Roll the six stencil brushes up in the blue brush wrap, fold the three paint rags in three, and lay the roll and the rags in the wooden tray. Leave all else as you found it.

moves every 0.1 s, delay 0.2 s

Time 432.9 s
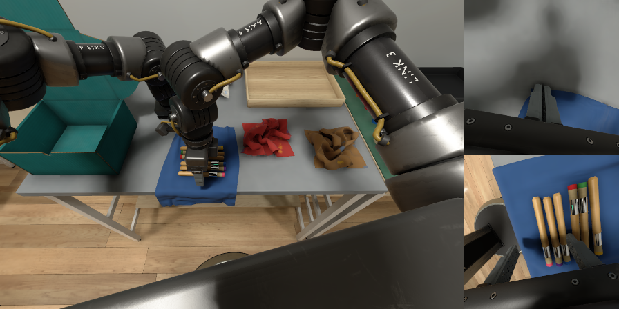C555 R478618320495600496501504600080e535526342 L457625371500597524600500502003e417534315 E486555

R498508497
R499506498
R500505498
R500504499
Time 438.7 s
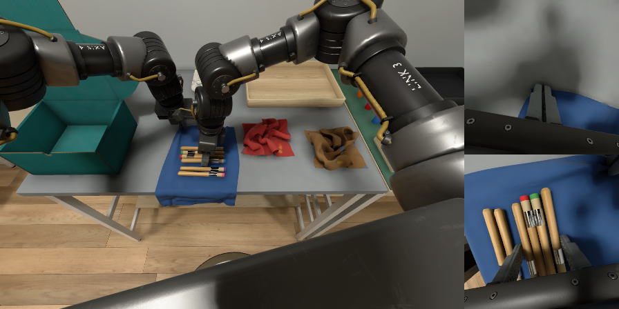C555 R478625339481598500502500600062e548534346 L457626371500597524600500502003e417534315 E486555

R500500499500500500497
R500500499
hold
hold
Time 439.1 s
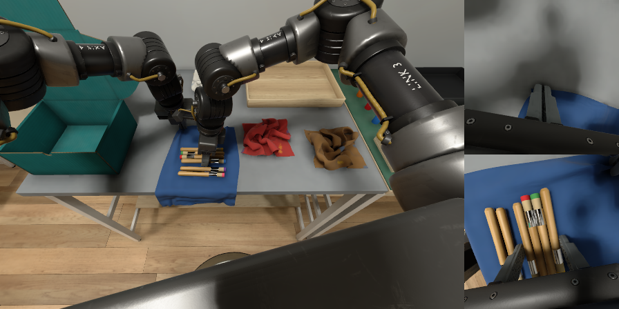C555 R478625338481598500502500600058e548534346 L457626371500597524600500502003e417534315 E486555

hold
hold
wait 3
R500500500500500500505
hold
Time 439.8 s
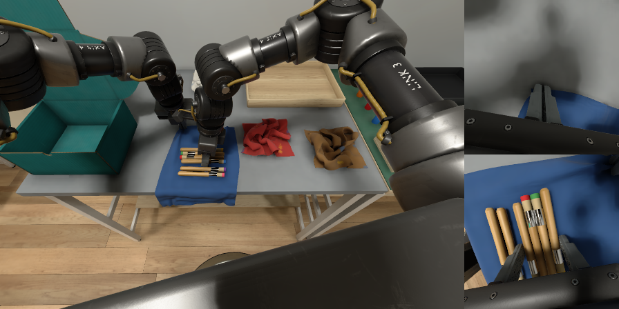C555 R478625338481598500502500600058e548534346 L457626371500597524600500502003e417534315 E486555

hold
hold
hold
R500496501
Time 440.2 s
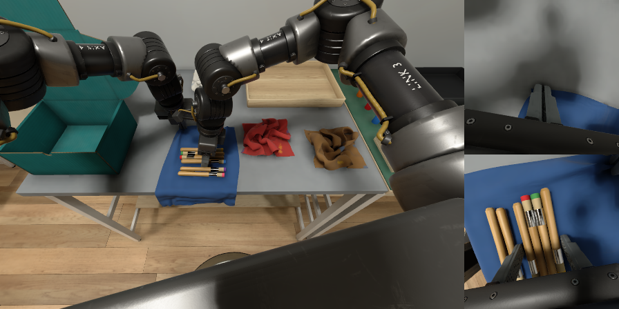C555 R478625338481598500502500600063e548534346 L457626371500597524600500502003e417534315 E486555

R501491500
R502487496
R502485492
R501490492
hold
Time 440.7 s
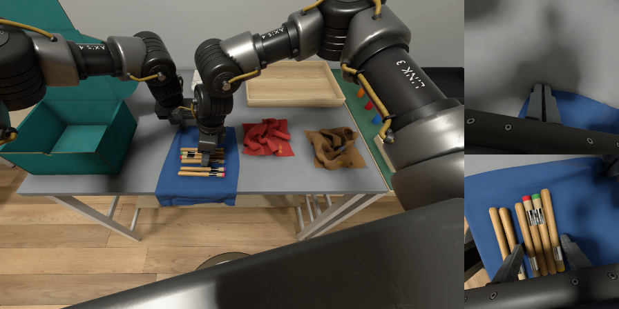C555 R479621337481598500502500600063e549531345 L457626371500597524600500502003e417534315 E486555

R500500499
hold
hold
R500499491500500500477
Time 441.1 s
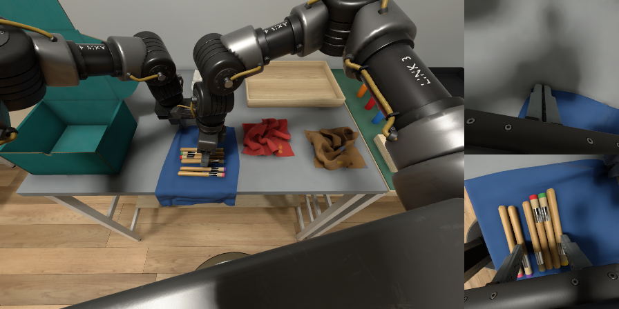C555 R479619335481598500502500600063e549531345 L457626371500597524600500502003e417534315 E486555

R500498482e497495499
R500498478e494495498
R500499479e493496498
R500500482
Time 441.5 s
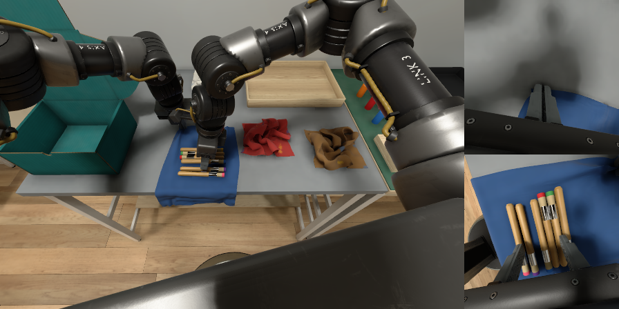C555 R479619330481598501502500600045e547529345 L456625371500597524600500502003e417534315 E486555

R499501486
R499503490
R498504493
R499503497
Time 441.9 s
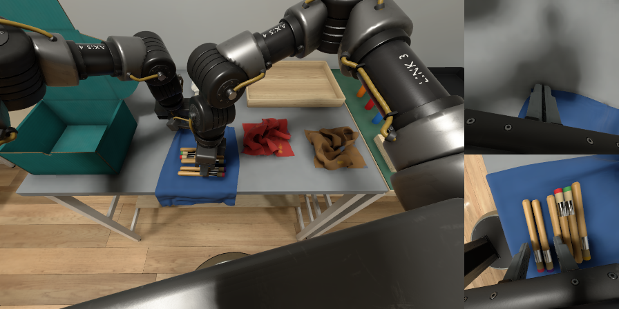C555 R479619324481598501502500600040e545529344 L457625371500597524600500502003e417534315 E486555

hold
hold
hold
R500503500
R500506500
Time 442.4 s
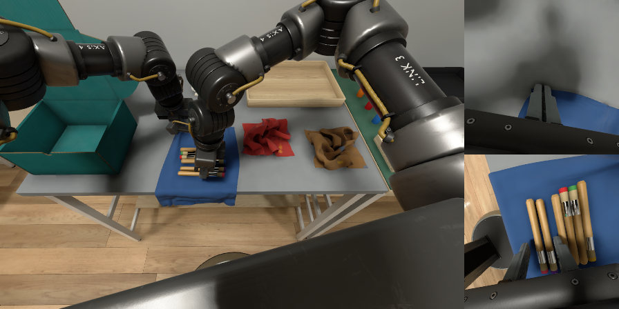C555 R478620323481598500502500600040e544530344 L456625371500597524600500502003e417534315 E486555

R500508500
R500508500
R500507500
R500506500
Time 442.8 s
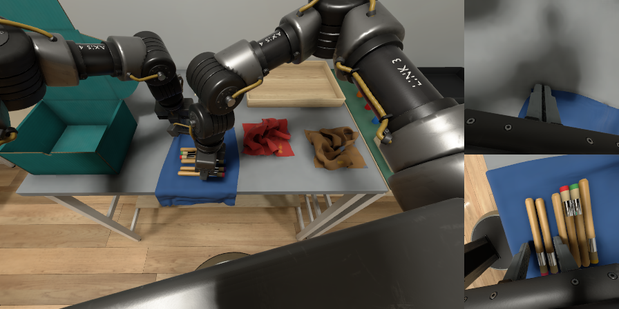C555 R479622323481598500502500600040e544532345 L457625371500597524600500502003e417534315 E486555

R500505500
R500504500
hold
R500501500
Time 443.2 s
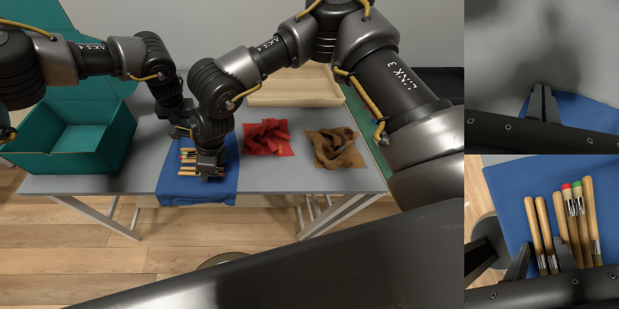C555 R479624323481598500502500600040e543534345 L457625371500597524600500502003e417534315 E486555

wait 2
R500500500500500500497
R500500501500500500496
hold
R500500501500500500497
hold
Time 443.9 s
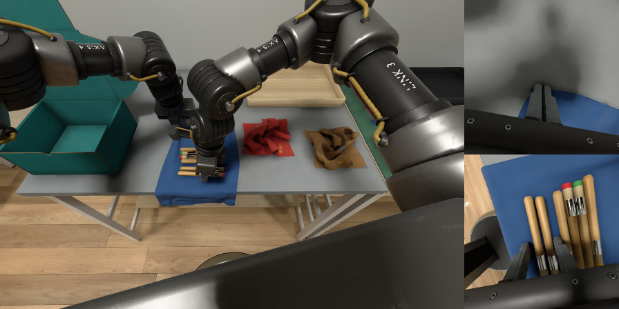C555 R479625323481598501502500600036e543534345 L457625371500597524600500502003e417534315 E486555

R500500500500500500497
hold
R500500500500500500497
hold
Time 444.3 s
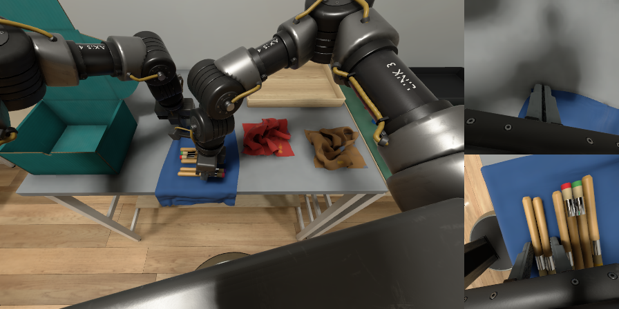C555 R479625323481598501502500600030e543534345 L457625371500597524600500502003e417534315 E486555

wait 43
R500500501
hold
hold
R500500501
hold
hold
hold
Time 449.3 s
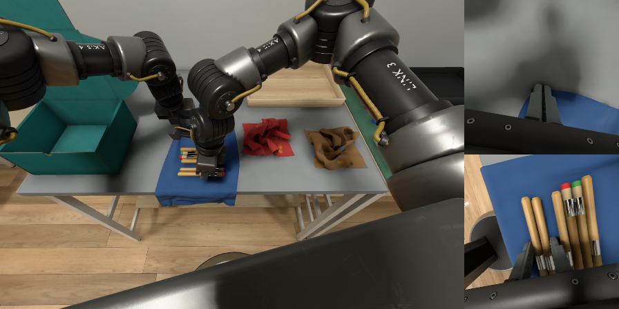C555 R479625323481598501502500600029e544534345 L457625371500597524600500502003e417534315 E486555

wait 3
R500497500
R500493500
R499489501
R499487502
R500488508
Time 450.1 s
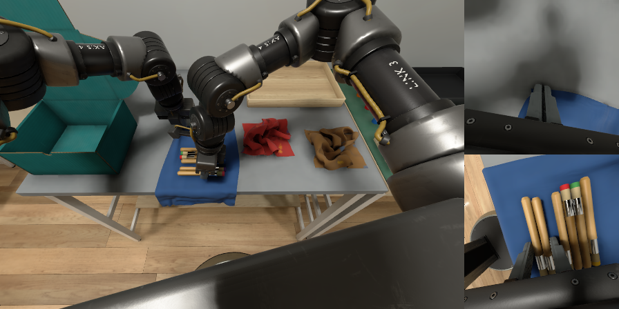C555 R479622323481598501502500600029e544532345 L456625371500597524600500502003e417534315 E486555

R500492514
R500496518
R500499518
R499499518
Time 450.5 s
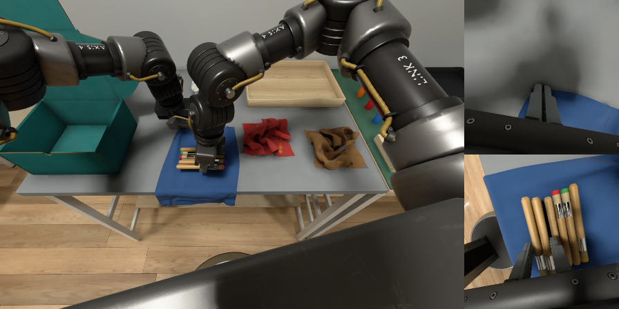C555 R478619327481598500502500600029e546530345 L456625371500597524600500502003e417534315 E486555

R499500517
R499500515e503497500
R500500513
R500499512
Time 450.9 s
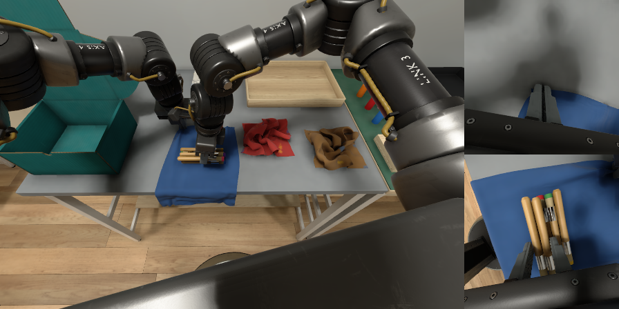C555 R478619334481598500502500600029e548530345 L457625371500597524600500502003e417534315 E486555

R500501511
R500503509
R500505507
R500505505
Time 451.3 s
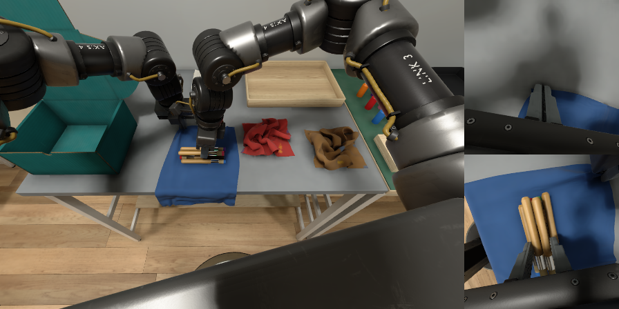C555 R478619338481598500502500600029e548530345 L456625371500597524600500502003e417534315 E486555

R499505503
R499504501
R500504500
hold
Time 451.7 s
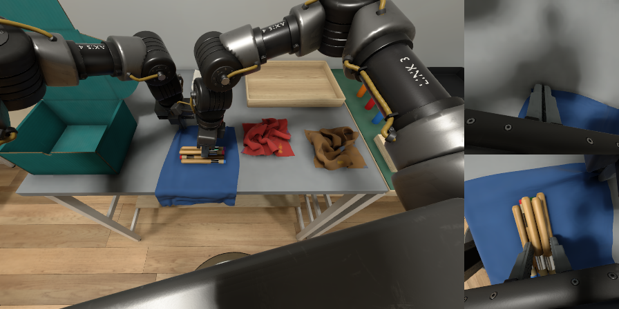C555 R478621340481598501502500600029e548531345 L456625371500597524600500502003e417534315 E486555

hold
hold
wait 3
R500500500499500500508
hold
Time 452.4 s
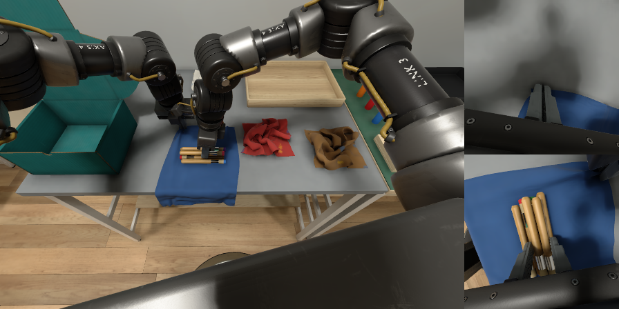C555 R478621340481598501502500600029e548532345 L457625371500597524600500502003e417534315 E486555

hold
hold
R500498501
R501494501
R502487501
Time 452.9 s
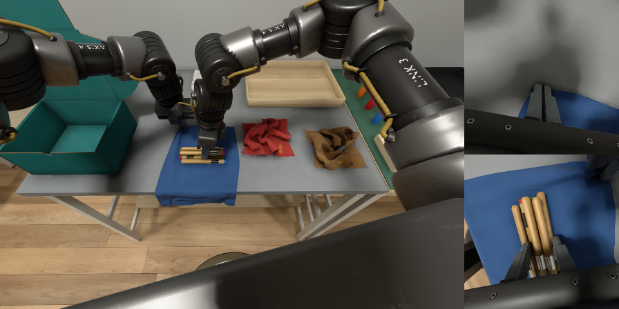C555 R478621340481598500502501600037e548532345 L457625371500597524600500502003e417534315 E486555

R504481501
R509481507500500499500
R516488517500500497500
R516494520
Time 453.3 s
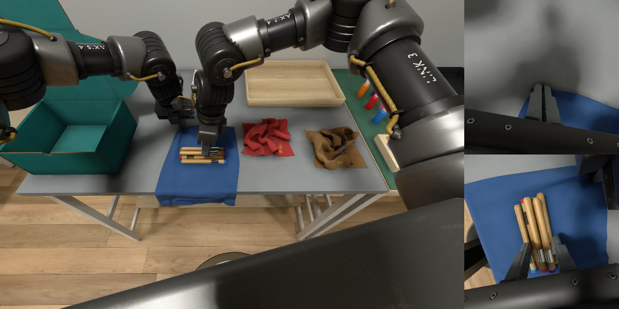C555 R480615341481598500502500600037e551527345 L457625371500597524600500502003e417534315 E486555

R510499512
R503500503500500499500
hold
hold
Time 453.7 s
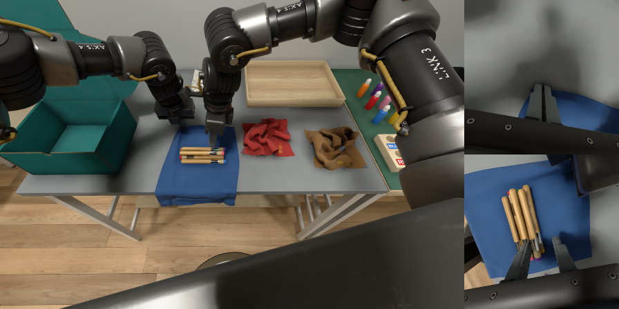C555 R484613346484599500502500600037e554526345 L456625371500597524600500502003e416534314 E486555

R509500511500501499488
R517500522500501497500e507494499
R521500526500501496500
R518501524500501496500
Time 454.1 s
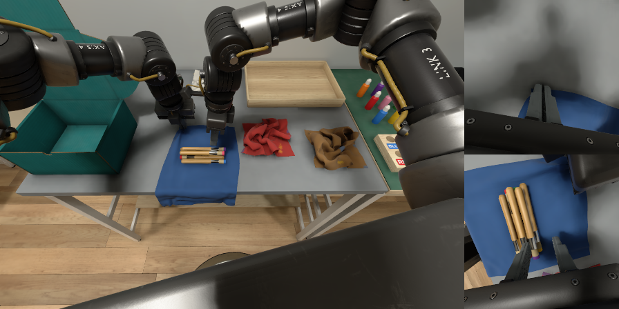C555 R488613350486599500503500600033e555525345 L457625371500597524600500502003e417534315 E486555

R514505522500501495500
R511509520500500495500
R508510517500500495500
R507510515500500495500
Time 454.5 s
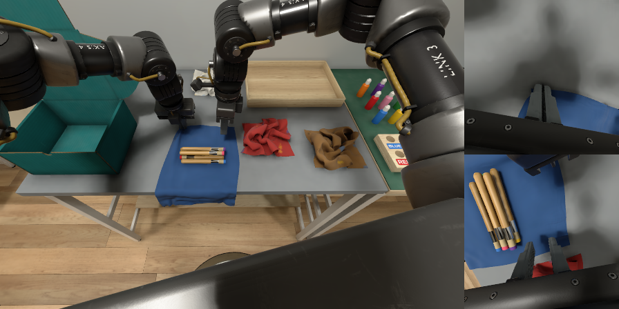C555 R494615358492600500503500600025e555525345 L456625371500597524600500502003e417534315 E486555

R505508513500500496500
R505507511500500496500
R504505509500500497500
R503505506500500498500
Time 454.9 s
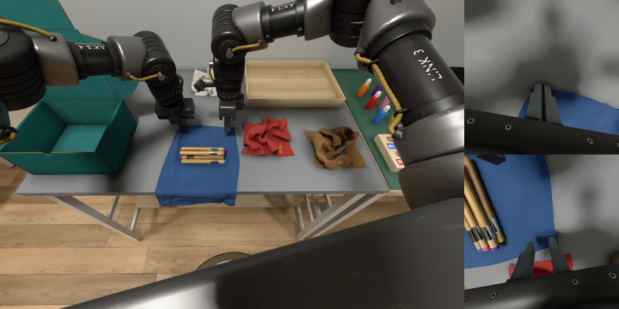C555 R496618364498600499503501600025e552527345 L457625371500597524600500502003e417534315 E486555

R502503504
hold
hold
hold
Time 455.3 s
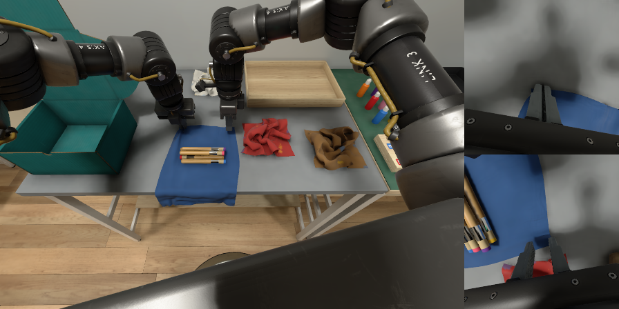C555 R497619365500600499503501600025e550527345 L457625371500597524600500502003e417534315 E486555

R499504500
R499509500
R500512499
R500511499
R500509500501500499500
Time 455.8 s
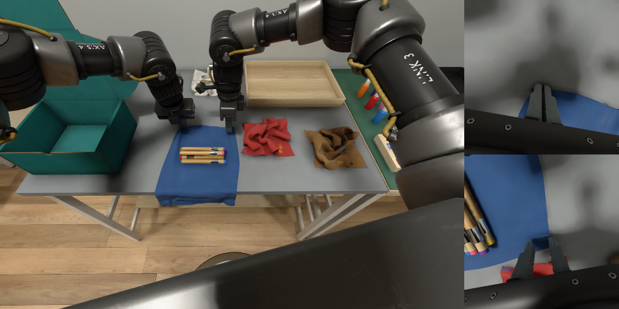C555 R497622365500600499503501600025e550529345 L457625371500597524600500502003e417534315 E486555

R500508500
R499506500
R499505500
hold
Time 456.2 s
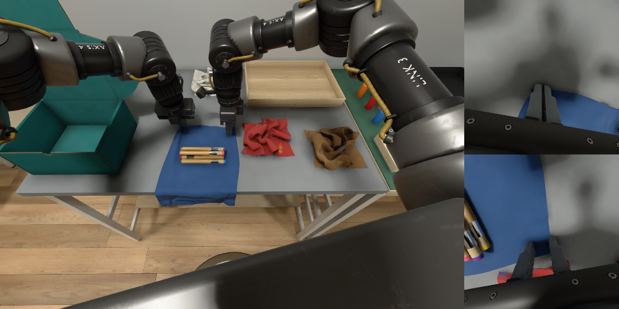C555 R497626365501600500504500600025e549531345 L457625371500597524600500502003e417534315 E486555

R500502500
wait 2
R500502500500500500497
R500502499
R500502499500500500497
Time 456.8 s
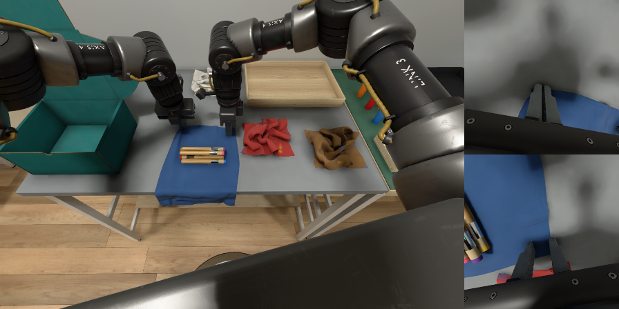C555 R497626365500600500504500600023e549532346 L457625371500597524600500502003e417534315 E486555

R500502498
R500502499500500500497
R500502498
R500502499499500500497
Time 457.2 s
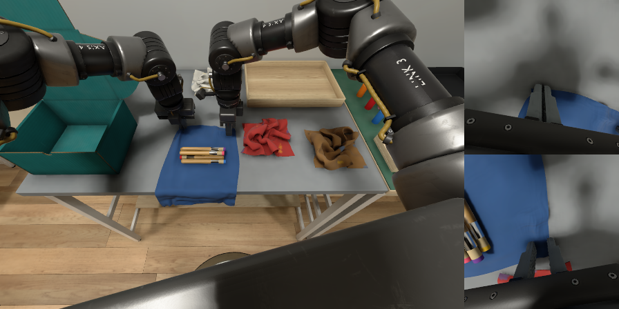C555 R497626365500600501504499600017e549532346 L457625371500597524600500502003e417534315 E486555

R500502499
R500502499500500500497
R500502498
R500502498500500500497
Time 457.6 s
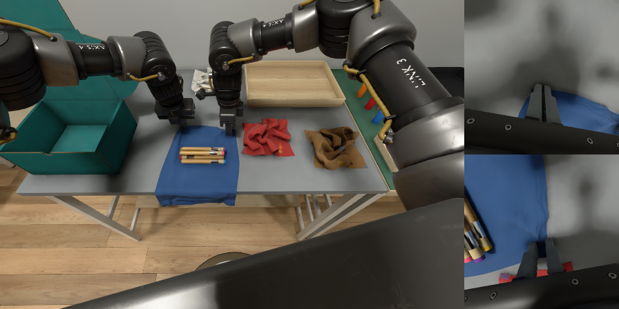C555 R497626364500600500504500600011e549532346 L457625371500597524600500502003e417534315 E486555

hold
R500502499499500500497
R500502498
R500502498500500500500
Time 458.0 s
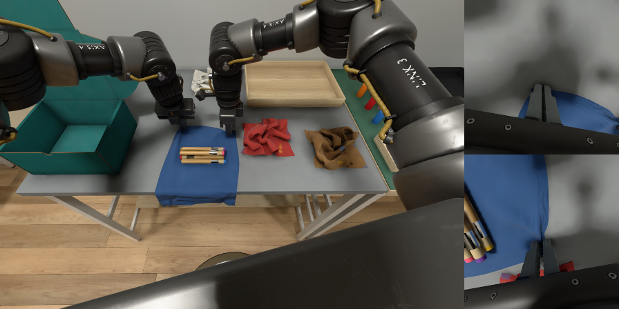C555 R497626364500600500504500600002e550532346 L457625371500597524600500502003e417534315 E486555

hold
R501502498
hold
hold
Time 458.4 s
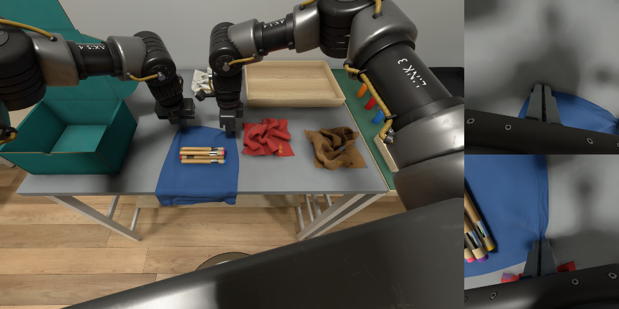C555 R497626363500600501504499600002e550532346 L457625371500597524600500502003e417534315 E486555

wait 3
R500502499499500500497 L500502500500500500497
R500502500
R500501501 L500501501
R500501502500500501505 L500499502500500500505
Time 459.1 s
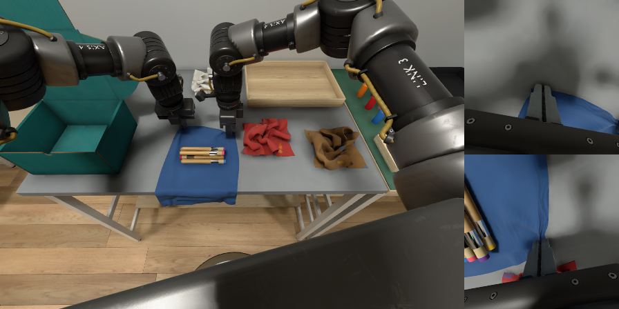C555 R497626363500600500504500600002e550532346 L457625371500597524600500502002e417534315 E486555

R500499504 L500498504
R501498506500500502500 L500496506
R501498508501500502500 L500496508501499501500
R501499509501500503500 L500497509502499501500
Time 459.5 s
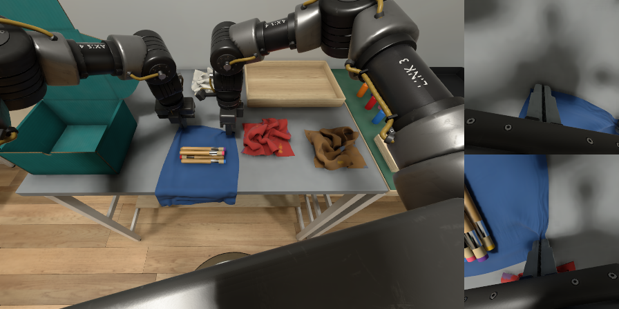C555 R497625364499600500503500600002e551532346 L457625372500597524600500502002e418534314 E486555

R500499511502500503500 L500499511503500501500
R500499514502500503500e505498500 L500500513503500502500
R500500515503500503500e505498500 L500500515503499502500
R500500515503500504500 L500499515503499502500
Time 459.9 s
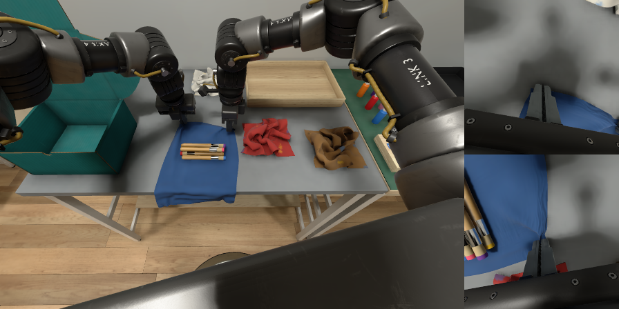C555 R497625368495600502504498600002e553532346 L457624376498596527600501502002e420534315 E486555

R501500515503500504500 L500499515504499502500
R501499515503500504500 L500499515504500502500
R500499516503500504500 L499500516504500502500
R499499516503500503500 L500500516504499502500
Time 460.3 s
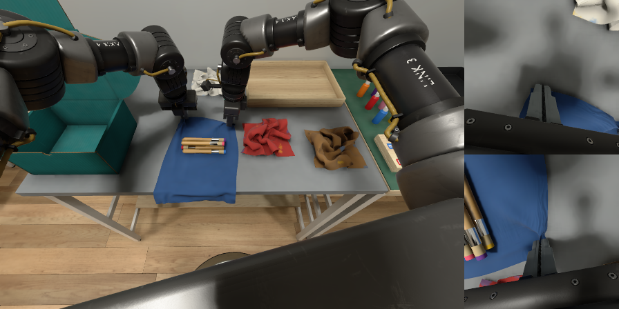C555 R497625374490599506504494600002e556532346 L457624382495595531600504504002e425535316 E486555

R500500515503500503500 L500500515504499502500
R501500514503500503500 L500499514503499502500
R501500513503499503500 L500500514503500502500
R501500513503499502500 L500500513503500502500
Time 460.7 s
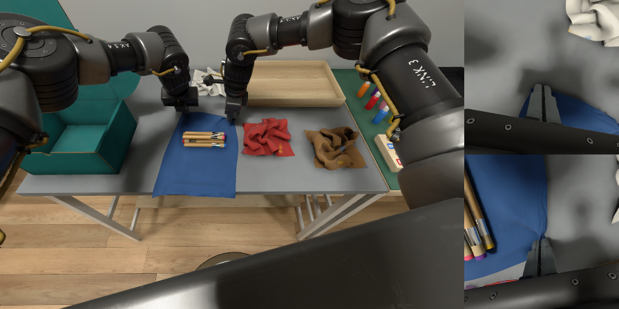C555 R497625380485598510504491599002e558533346 L457623388493593536600506505002e430537316 E486555

R500500512502500502500 L500500512503499501500
R499500511502500502500 L499499511503499501500
R500500509 L500500509
R501500508502500501500 L500500508502500501500
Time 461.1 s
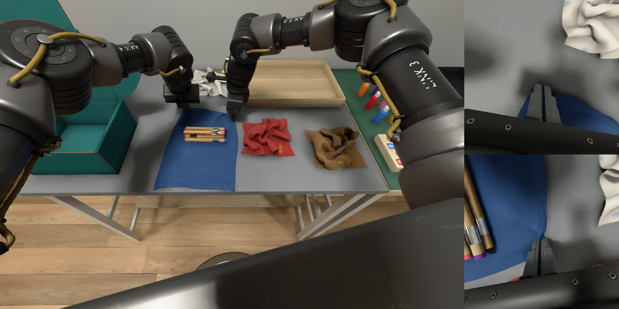C555 R497625385482598513504488599002e559534346 L457623393491592539600508506002e433539317 E486555

R500500506502500501500 L500500507502499501500
R500500506 L499500506
R500500505501500501500 L500500504501500501500
L500500503501500501500
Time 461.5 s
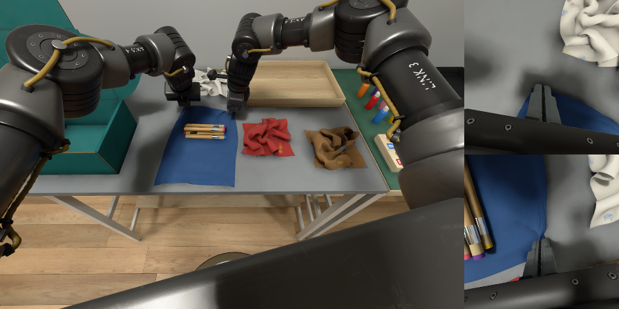C555 R497625388481597515504486599002e559535347 L457623396489591541599509507002e436541317 E486555

R500499501
hold
R500500501
hold
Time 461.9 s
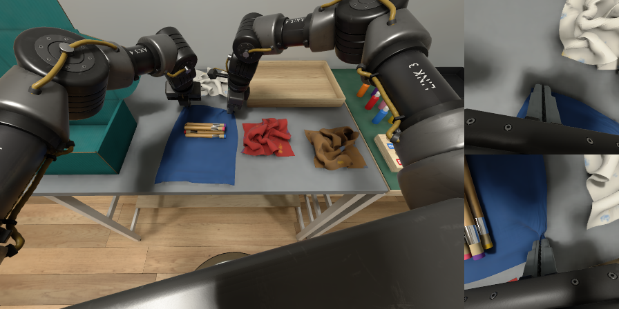C555 R497625389480597515504485599002e559535347 L457624397489590542599509507002e437541317 E486555

hold
hold
R500498499 L500497499
R500496498501500500500 L499495498
R500493497502500501500 L499492496501500500500
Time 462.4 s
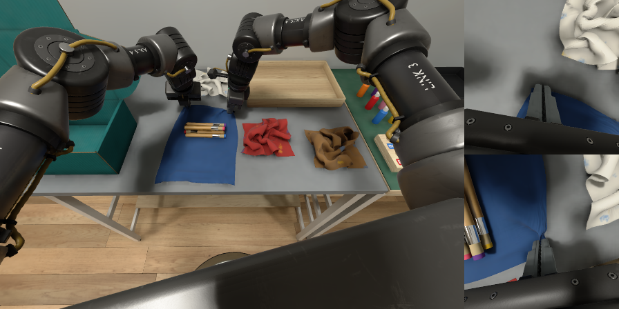C555 R497625389480597515504485599002e559535347 L457623397489590542599509507002e437541317 E486555

R501491496 L500490494
R501489495502499501500 L500488492501500500500
R500488494e506488498 L500486491501500500500
R500487493502500500500 L500485490502500500500
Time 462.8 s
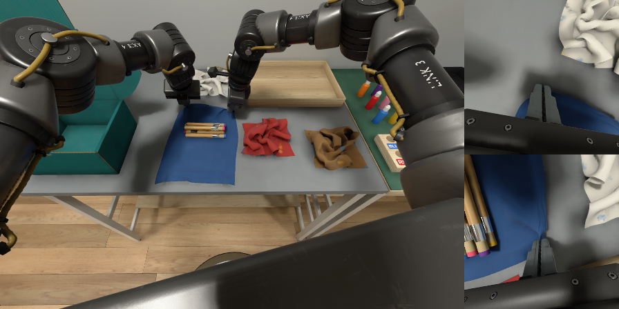C555 R497621388479596518504483598002e562533346 L457619395489590543599509507002e433537316 E486555

R500486492503500500500 L500485489
R501488491503500501500 L500486488502501500500
R501489490503500501500 L500487487502501500500
R501491489503500500500 L500489485503500499500
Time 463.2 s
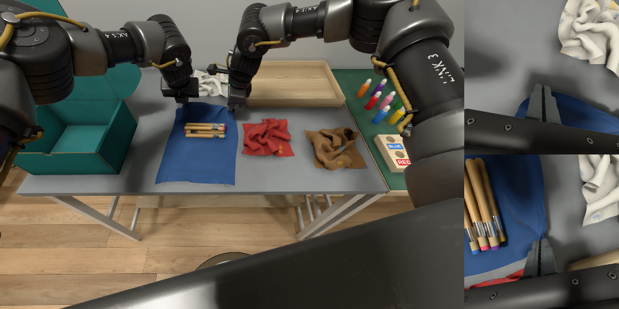C555 R498616385478595521503479598002e565529345 L457614391489589545599509506002e428531315 E486555

R500492488503500500500 L500491484503500499500
R500493488504500500500 L500492483503501499500
R500493488504500500500 L500492483503501499500
R500494487504500500500 L501493483503500499500e488489495
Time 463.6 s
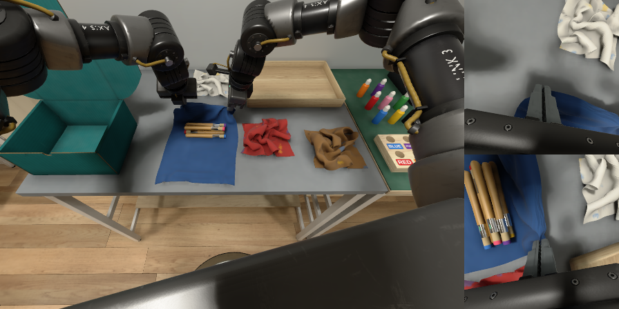C555 R498613380478594526504475597002e568526345 L457610385490587549600508506002e421526314 E486555

R500494487503500500500 L500493483504500499500e489489495
R500496487504500499500 L500495482504501499500
R500497487504500499500 L500497482504501499500
R500499486504500499500 L500500483505501499500
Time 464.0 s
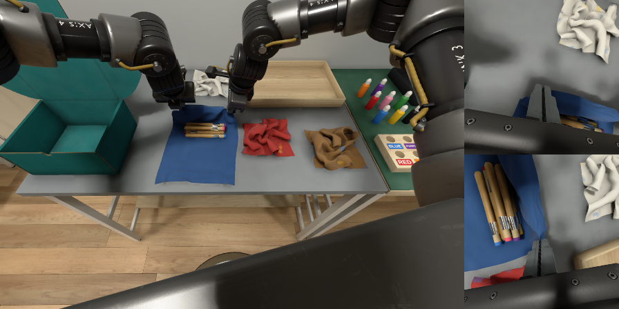C555 R498611375478593531504469595002e569524344 L457607378492584554600506505002e415522312 E486555

R500501487505500499500 L500502483505501499500
R500502487505500499500 L500504482505501499500
R500503487505500499500 L500504483506501499500
R500504487505500499500e493498500 L500505483506501499500
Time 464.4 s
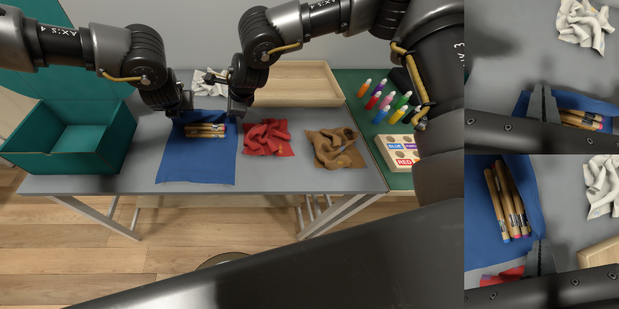C555 R498611370479591537503463593002e567523344 L457608371494580560600504504002e411522310 E486555

R500506488505500499500e490497500 L500506484506501499500
R500506489504500499500 L500508486506501499500
R500506490504500499500 L500509487505501499500
R500506492504501500500 L500510489505500500500
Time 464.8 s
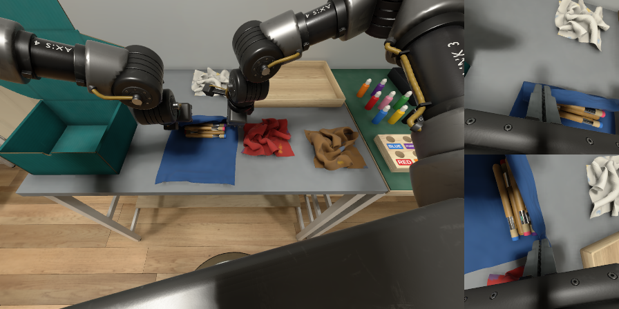C555 R498613365481588543503457590002e564522344 L457610364496575567600502503002e409524310 E486555

R500505493504501500500 L500509490505500500500
R501505494503500499500 L501508492504501500500
R501505495503500499500 L501506493503501499500
R500504496 L500506494503501499500
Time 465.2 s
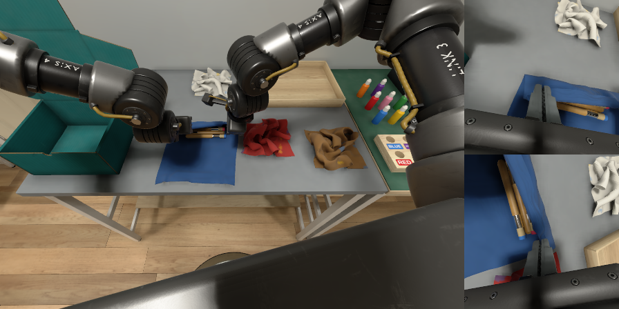C555 R498615362481586547503453588002e560523344 L457614360497570571600501503002e409527311 E486555

R500503496502500500500 L500505495
R500503497 L500504496502500500500
R500502497501500499500 L500503497502500500500
R500501499 L500502498
